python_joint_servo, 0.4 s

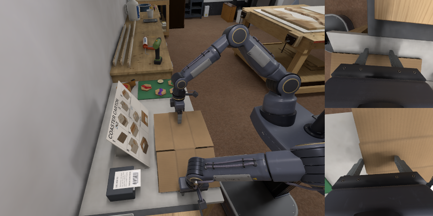R joints 15 46 3 77 -21 55 9, 556 -313 934, 1 8 -100, 17 98 8, 92. L joints -6 76 10 55 -33 58 -72, 619 62 836, -1 -4 -100, 99 -17 0, 60. Torso joints 583. Base. Camera 787 296 1591, -17 -72 -68, -97 25 -3
right.servo_j([0.263, 0.796, 0.058, 1.352, -0.370, 0.951, 0.154])
right.gripper.move(0.092)
left.servo_j([-0.096, 1.319, 0.172, 0.955, -0.573, 1.004, -1.251])
left.gripper.move(0.060)
torso.move(0.583)
base.move(0.000, 0.000, 0.000)

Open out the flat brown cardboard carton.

right.servo_j([0.257, 0.701, 0.090, 1.314, -0.318, 1.087, 0.122])
right.gripper.move(0.090)
left.servo_j([-0.131, 1.359, 0.247, 0.924, -0.508, 0.999, -1.235])
